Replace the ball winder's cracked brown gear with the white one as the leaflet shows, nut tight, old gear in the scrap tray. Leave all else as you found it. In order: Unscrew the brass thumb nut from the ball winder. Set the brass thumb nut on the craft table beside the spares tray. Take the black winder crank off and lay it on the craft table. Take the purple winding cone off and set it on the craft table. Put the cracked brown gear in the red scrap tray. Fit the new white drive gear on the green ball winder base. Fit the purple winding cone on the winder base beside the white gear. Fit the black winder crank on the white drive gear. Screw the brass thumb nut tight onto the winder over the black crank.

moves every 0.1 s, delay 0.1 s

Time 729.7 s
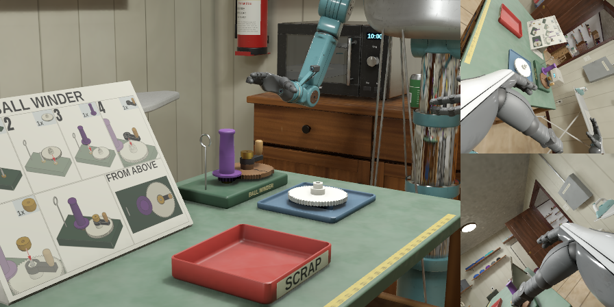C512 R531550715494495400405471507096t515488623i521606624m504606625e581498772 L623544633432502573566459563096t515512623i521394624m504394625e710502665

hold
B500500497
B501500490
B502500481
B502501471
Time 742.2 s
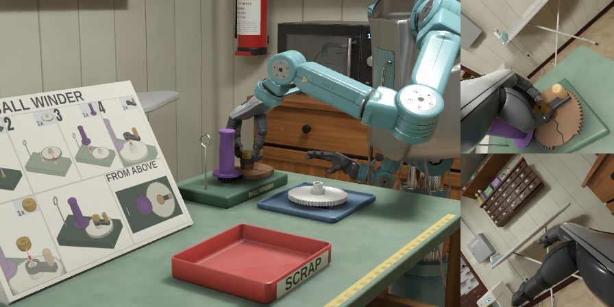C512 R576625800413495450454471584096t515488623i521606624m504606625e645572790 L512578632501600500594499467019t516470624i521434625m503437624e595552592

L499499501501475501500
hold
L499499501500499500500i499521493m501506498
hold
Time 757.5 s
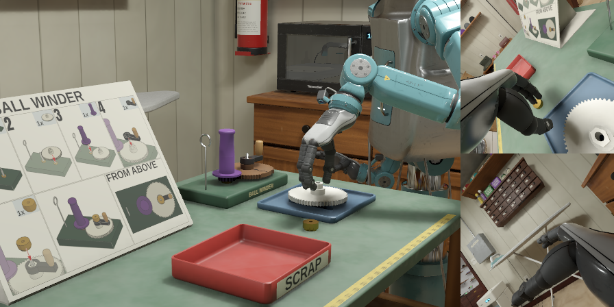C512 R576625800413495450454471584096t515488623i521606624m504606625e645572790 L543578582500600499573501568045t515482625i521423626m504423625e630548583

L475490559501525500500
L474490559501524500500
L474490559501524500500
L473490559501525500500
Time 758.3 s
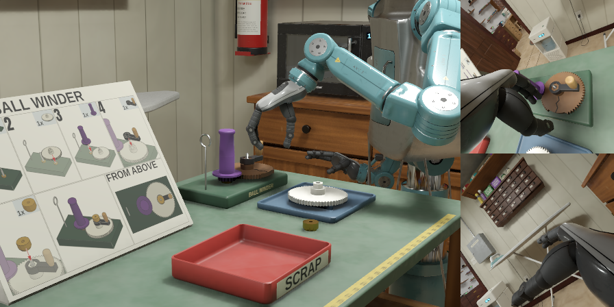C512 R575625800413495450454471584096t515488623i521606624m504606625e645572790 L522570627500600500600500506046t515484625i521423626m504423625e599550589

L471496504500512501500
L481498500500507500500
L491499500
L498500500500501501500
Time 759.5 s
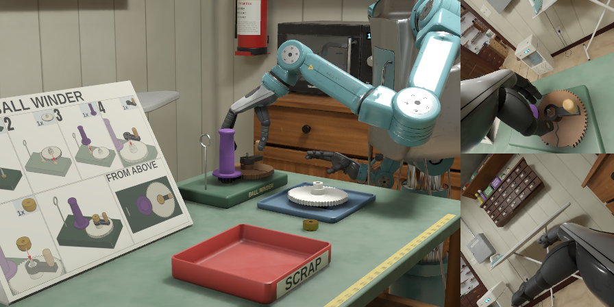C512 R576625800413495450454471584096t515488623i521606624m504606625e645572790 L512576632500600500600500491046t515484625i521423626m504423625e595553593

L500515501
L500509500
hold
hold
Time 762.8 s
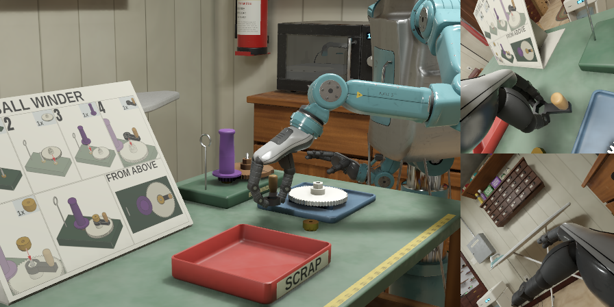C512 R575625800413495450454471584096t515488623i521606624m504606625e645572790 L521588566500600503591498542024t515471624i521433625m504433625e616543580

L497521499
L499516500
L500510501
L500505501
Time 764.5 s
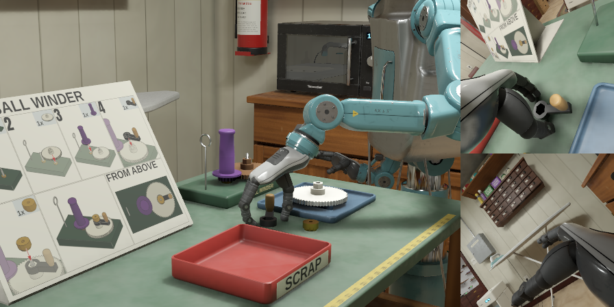C512 R576625800413495450454471584096t515488623i521606624m504606625e645572790 L520595565500600502591499542061t515489624i521412625m504413624e615546582

Li500505500
L500493500i500507501m500498501
L500479500m500500501
L498466506503498502500m500505501
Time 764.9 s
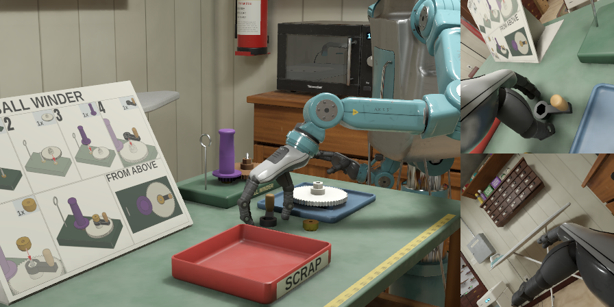C512 R575625800413495450454471584096t515488623i521606624m504606625e645572790 L520592565500600502591499542061t515489624i521417625m505409625e615545581

L496459517510494506500i500501500m499507500
L494459530517489510500m499506500
L493461542524486515500m500504500
L492465550527484520500
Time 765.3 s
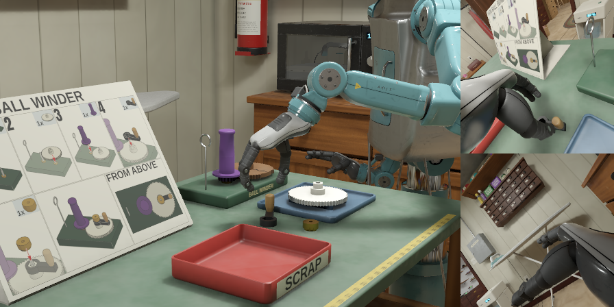C512 R576625800413495450454471584096t515488623i521606624m504606625e645572790 L518575578485596523584500554057t515489624i521417625m504417625e617546581

L492467552527483522500
L492469549525483522500
L492473544521485520500
L494478536516489517500
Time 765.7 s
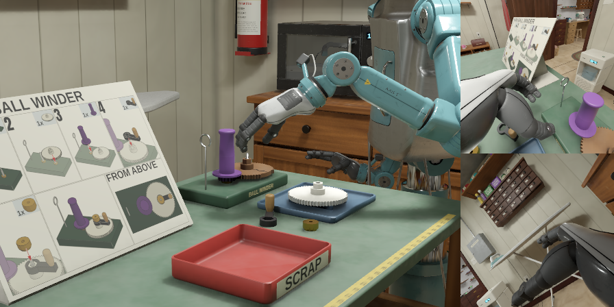C512 R576625800413495450454471584096t515488623i521606624m504606625e645572790 L514561599450573546568500573056t515489624i521418625m504418625e620560593

L495484527511492514500
L497490517507495509500
L499496508
L499499502501499501500
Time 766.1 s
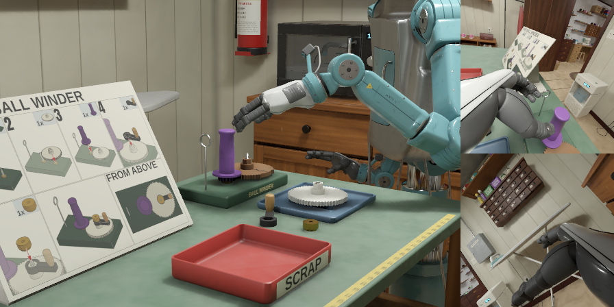C512 R576625800413495450454471584096t515488623i521606624m504606625e645572790 L512556607437560549562500578056t515489624i521418625m504418625e620567601

hold
L500500500
L499501501
L494507504
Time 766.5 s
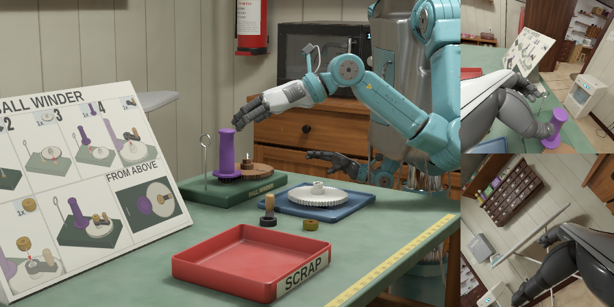C512 R576625800413495450454471584096t515488623i521606624m504606625e645572790 L512556607437560549562500579056t515489624i521418625m504418625e619567602

L488514508500501500500
L485517511
L485517511
L486515510
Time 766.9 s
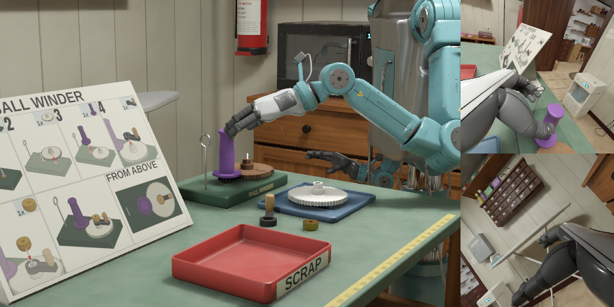C512 R576625800413495450454471584096t515488623i521606624m504606625e645572790 L507562611438560550562500578056t515489624i521418625m504418625e616570605

L487514510
L489512509
L491509507
L495505504
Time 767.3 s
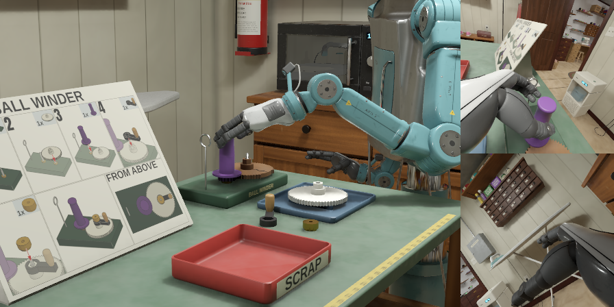C512 R576625800413495450454471584096t515488623i521606624m504606625e645572790 L502567615438560550562500578056t515489624i521418625m504418625e613572609

hold
L500500500
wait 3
Lt500497500i500503500m500503500
Lt500492500i500508500m500508500
Lt500488500i500512500m500512500
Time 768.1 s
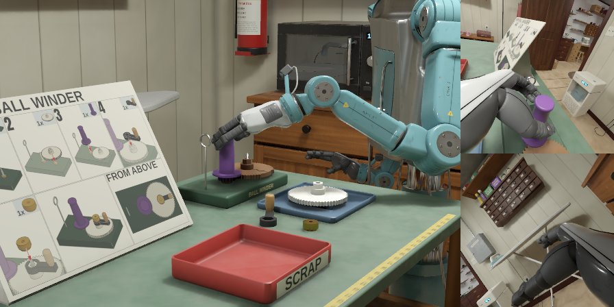C512 R576625800413495450454471584096t515488623i521606624m504606625e645572790 L501567615437560550562500578053t515487624i521419625m504419625e613572610

Lt500489500i500512500m500512500
Lt500490500i500511500m500510500
Lt500493500i500506500m500505500
Lt500502500i500501500m500501500
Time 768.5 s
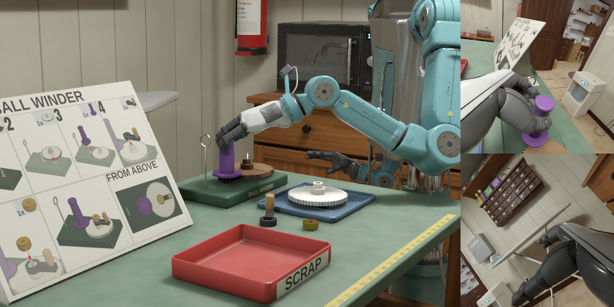C512 R576625800413495450454471584096t515488623i521606624m504606625e645572790 L501567615437560550562500578028t515475625i521433626m504433626e613572610

Lt501495499i500505499m500502499
Lt501487496i500509497m500505498
Lt502481494i500512496m500506497
L500498500t502482495
L500490500t502481495i499513496m500507498
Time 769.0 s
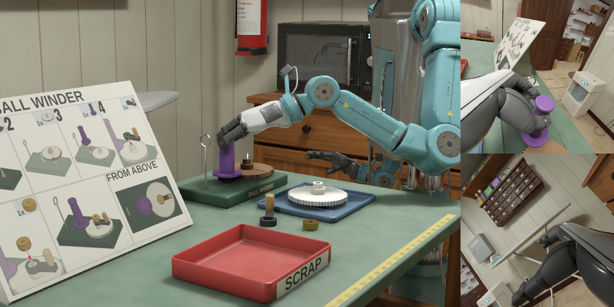C512 R576625800413495450454471584096t515488623i521606624m504606625e645572790 L501567615438560550562500578025t515474624i521434625m504434625e613572610

L500480500
L500473500
L501472499
L502473498500499500500
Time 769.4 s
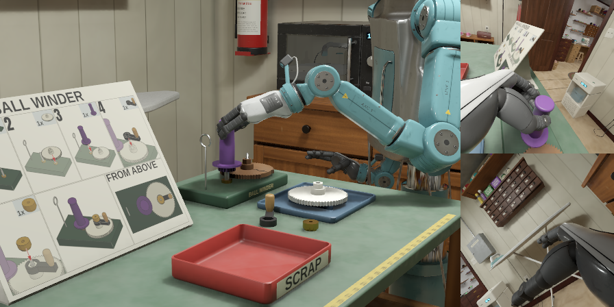C512 R576625800413495450454471584096t515488623i521606624m504606625e645572790 L501559615437560550562500578025t515474624i521435625m504434625e609570607

L506477495500498500500
L517489486500494500500
L527503474500489500500
L525514460500485500500
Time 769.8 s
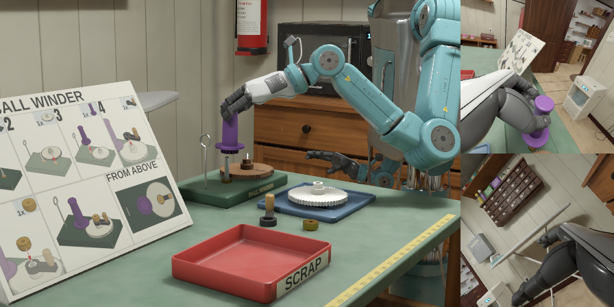C512 R575625800413495450454471584096t515488623i521606624m504606625e645572790 L506552611434560546557500582025t515474624i521435625m504434625e612569606

L516518449500483500500e522504503
L502519444500482500500e507501502
L491519444500482500500e491500502
L481517448500483500500e478500503
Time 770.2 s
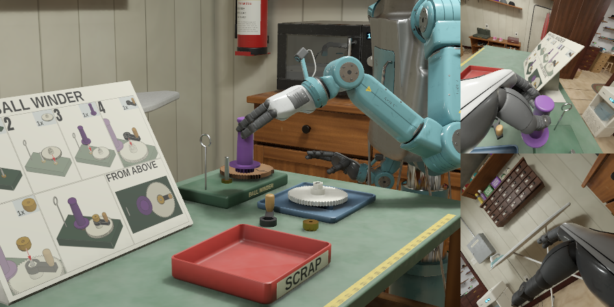C512 R576625800413495450454471584096t515488623i521606624m504606625e645572790 L510559589425560529536500593025t515474624i521435625m504434625e616570607

L476516454500484500500e472498504
L478516464500487500500
L483518475499490500500
L490521486
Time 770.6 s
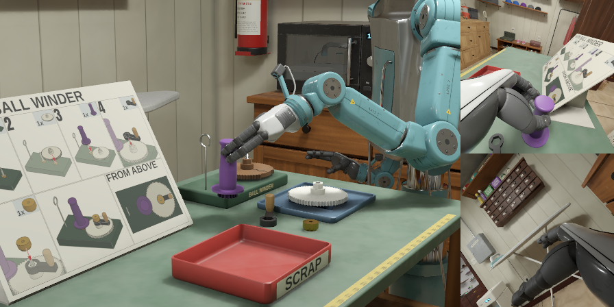C512 R576625800413495450454471584096t515488623i521606624m504606625e645572790 L501566571421560514517499599025t515474624i521435625m504434625e606570609

L495522495
L499519499500499500500
L500514500
L500508501
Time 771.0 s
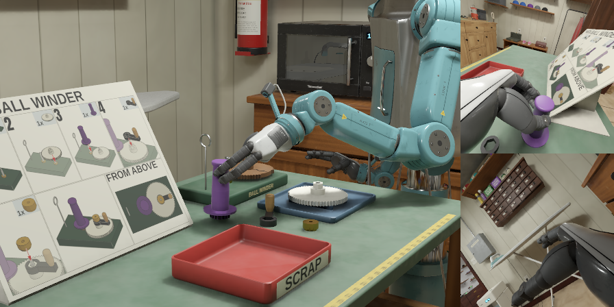C512 R576625800413495450454471584096t515488623i521606624m504606625e645572790 L499575568421560511513500599025t515474624i521435625m504434625e606571611

hold
hold
hold
Lt500490498i500506499m500503499
Lt499500500i500501500m500501500
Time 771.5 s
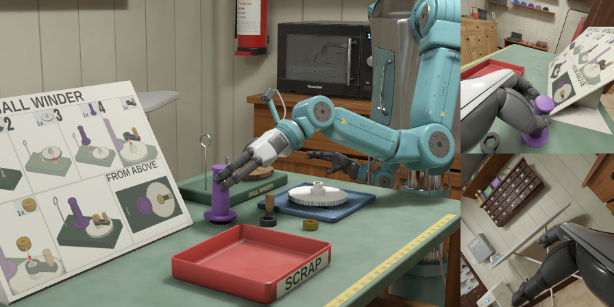C512 R576625800413495450454471584096t515488623i521606624m504606625e645572790 L499576569421560510513500599025t515475624i521434625m504434625e606571611

Lt500501500i500499500m500499500
Lt500501500i500498500m500498500
Lt500501500i500498500m500497500
Lt500502500i500497500m500497500
Lt500508500i500491500m500491500
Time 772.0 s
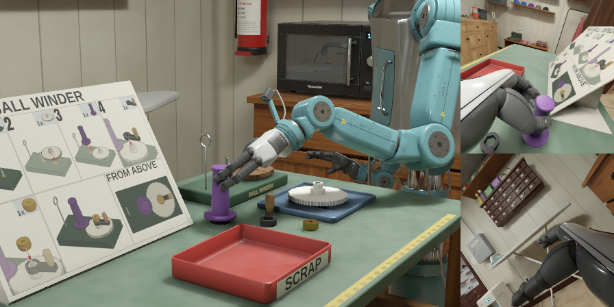C512 R576625800413495450454471584096t515488623i521606624m504606625e645572790 L499576569421560510513500599030t515477624i521432626m504431625e606571611

Lt500512500i500487500m500487500
Li500489500
hold
Lt500502500
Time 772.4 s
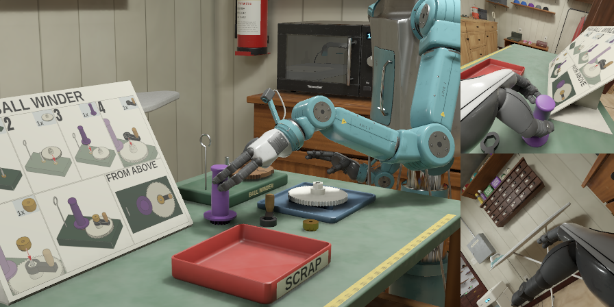C512 R576625800413495450454471584096t515488623i521606624m504606625e645572790 L499576569421560510513500599054t515488624i521419626m504419625e606571611

hold
L504496499
L512489498
L518482498
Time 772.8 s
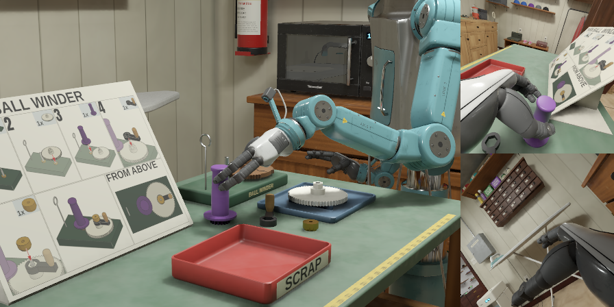C512 R575625800413495450454471584096t515488623i521606624m504606625e645572790 L501574568421560510513500599056t515489624i521418626m504418625e608571611

L521478498
L516478499e511496489
L508480499
L502485499
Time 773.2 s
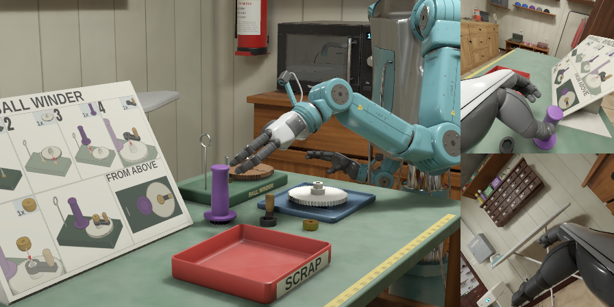C512 R576625800413495450454471584096t515488623i521606624m504606625e645572790 L508565568421560510513500599056t515489624i521418626m504418625e612570607

hold
hold
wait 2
Lt500502501i499496501m500505498
Lt500509501i498489501m500518489
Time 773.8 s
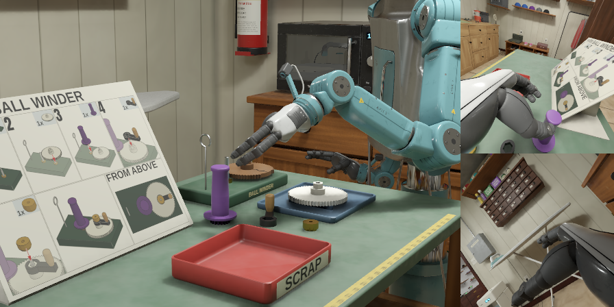C512 R576625800413495450454471584096t515488623i521606624m504606625e645572790 L508564567421560510513500599057t515490625i521417626m504419625e611569606

Lt500517500i496482499m501532472
Lt500519498i495482497m502531461
Lt501514497m502518463
hold
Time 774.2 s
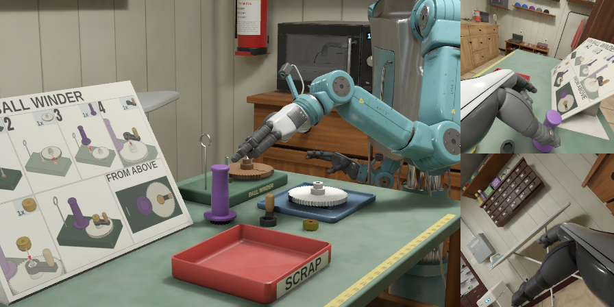C512 R576625800413495450454471584096t515488623i521606624m504606625e645572790 L508564567421560510513500599068t515509624i516396624m506455584e611569606

hold
Lt500501500m500500497
hold
Lm500500499
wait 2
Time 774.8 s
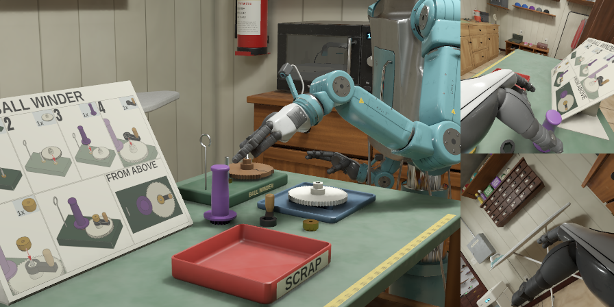C512 R576625800413495450454471584096t515488623i521606624m504606625e645572790 L508564567421560510513500599071t515512623i515395624m506456574e611569606

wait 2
L501500502t500498501i500502501
L502500513500503500500t500489502i500512502
L504501527500507500500t500483501i500517501
L506502543500511499500i500514500
L508503554500513499500t500491500i500510500e519507509
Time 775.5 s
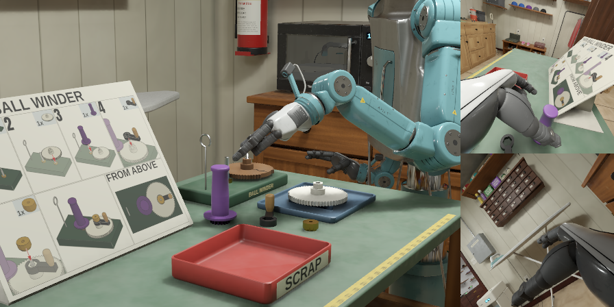C512 R576625800413495450454471584096t515488623i521606624m504606625e645572790 L509564575422560515519500598051t515499625i515410625m506456574e615571608

L509504561500515499500t500490500i500511500e520507510
L509503562500515500500t500486500i500513500e518506510
L509503562500516499500i500510500
L508503561500515499500t500492500i500505500
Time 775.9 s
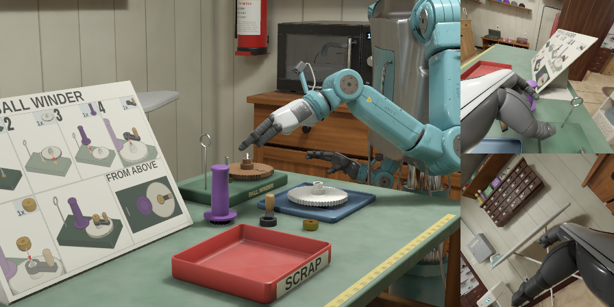C512 R576625800413495450454471584096t515488623i521606624m504606625e645572790 L514565601427561530539500592030t515485625i515423625m506456574e622574613

L508503554500514499500t500498500i500502500
L506502546500512500500t500498500
L505502535500509500500t500497499i500506499m500500499
L503501525501506500500t500499500i500501500m500501500e503500501
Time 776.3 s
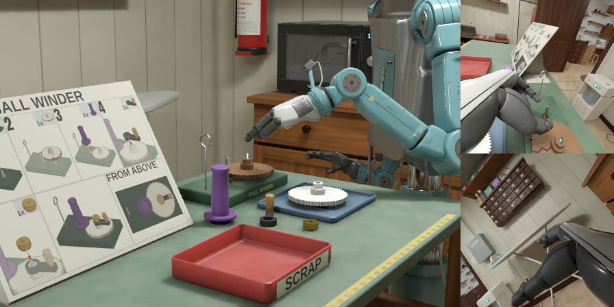C512 R576625800413495450454471584096t515488623i521606624m504606625e645572790 L517566622434562543555501584024t515480624i515426625m506456574e625576617

L502501513501504500500i500499500m500500501e501499498
L501500504500502500500m500500501e500499498
L500500500
hold
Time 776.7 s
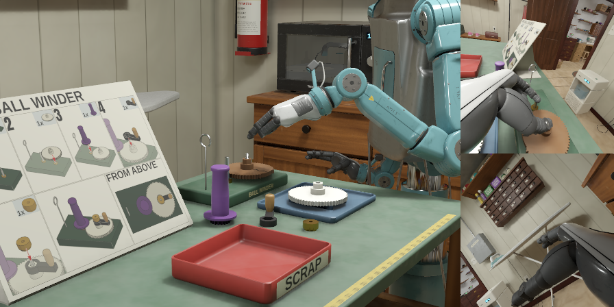C512 R576625800413495450454471584096t515488623i521606624m504606625e645572790 L518566627436562546558500581023t515480624i515427625m506457575e626576617

hold
L494511504
L489522507
L488527508
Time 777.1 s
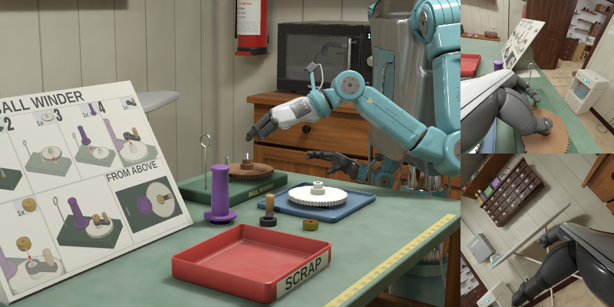C512 R576625800413495450454471584096t515488623i521606624m504606625e645572790 L516571629436562546559500581023t515480625i515427625m506457575e626577619

L490524507
L494520504
L497516502
L499514501
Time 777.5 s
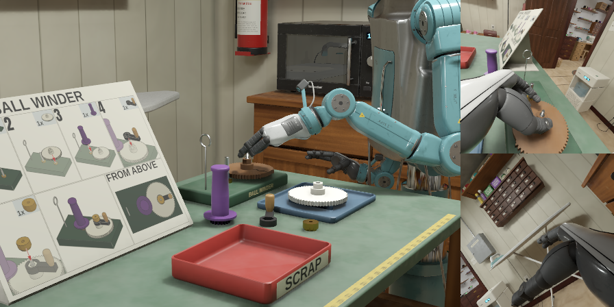C512 R576625800413495450454471584096t515488623i521606624m504606625e645572790 L513579631436562546559500581023t515480625i515427625m506457575e626578623

L500512500
L500508500
hold
L500500500
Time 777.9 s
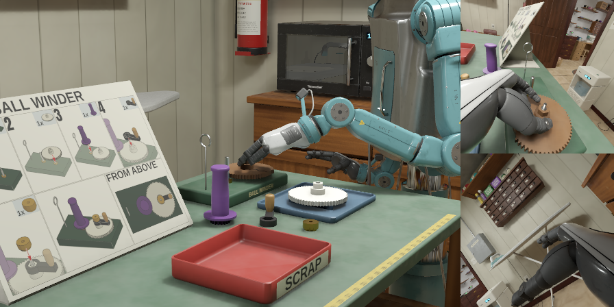C512 R576625800413495450454471584096t515488623i521606624m504606625e645572790 L513583631436562546559500581023t515480625i515427625m506457575e627578624

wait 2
Lt500494500i500505500
Lt500488500i500510500
Lt500487500i500511500
Lt500492500i500509500
Lt500495499i500504499m500500499
